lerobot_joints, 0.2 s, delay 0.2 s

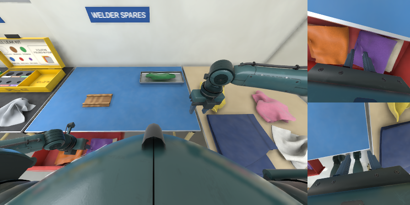R joints 88 56 -97 124 84 -84 67, 370 -205 937, 0 0 -100, 3 -100 0, 50. L joints 36 84 -90 117 46 -43 53, 265 385 729, 12 -1 -99, 0 -100 1, 26. Torso joints 414. Base. Head 0 52. Camera 105 0 1335, 62 0 -78, 0 -100 0
{"right_j1.pos": 88.0, "right_j2.pos": 55.8, "right_j3.pos": -96.7, "right_j4.pos": 123.8, "right_j5.pos": 84.2, "right_j6.pos": -83.6, "right_j7.pos": 66.5, "right_grip.pos": 46, "left_j1.pos": 36.4, "left_j2.pos": 83.5, "left_j3.pos": -89.6, "left_j4.pos": 116.9, "left_j5.pos": 46.5, "left_j6.pos": -43.3, "left_j7.pos": 53.0, "left_grip.pos": 23, "t1.pos": 414.1, "forward.pos": 0.0, "left.pos": 0.0, "turn_left.pos": 0.0, "pan.pos": -0.1, "tilt.pos": 51.7}

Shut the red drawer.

{"right_j1.pos": 88.0, "right_j2.pos": 55.8, "right_j3.pos": -96.7, "right_j4.pos": 123.8, "right_j5.pos": 84.2, "right_j6.pos": -83.6, "right_j7.pos": 66.5, "right_grip.pos": 46, "left_j1.pos": 37.6, "left_j2.pos": 83.9, "left_j3.pos": -87.8, "left_j4.pos": 123.5, "left_j5.pos": 46.0, "left_j6.pos": -49.7, "left_j7.pos": 56.3, "left_grip.pos": 18, "t1.pos": 414.0, "forward.pos": 0.1, "left.pos": 0.0, "turn_left.pos": 0.0, "pan.pos": 0.0, "tilt.pos": 51.6}
